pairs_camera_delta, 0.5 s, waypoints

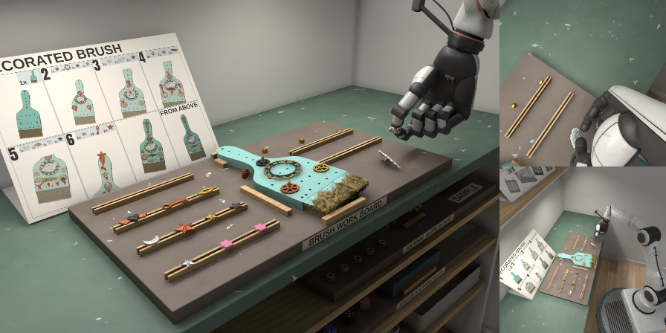R 293 -67 914, -68 73 -5, 42 44 79, 4, tips 25 48 155, 26 83 157, 9 64 89, -14 61 80, -31 59 72. Base. Camera 1205, -4 -91 -41

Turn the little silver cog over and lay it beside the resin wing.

position x=+19 y=-11 z=+4 rotation rx=-7.6 ry=+15.5 rz=+13.2 grip=-3 thumb thumb_x=+0 thumb_y=+8 thumb_z=-4 index index_x=+0 index_y=-7 index_z=-3 middle middle_x=+0 middle_y=+0 middle_z=+0 ring ring_x=+0 ring_y=+0 ring_z=+0 little little_x=+0 little_y=+0 little_z=+0 | base forward=+0 left=+0 turn_left=+0.0
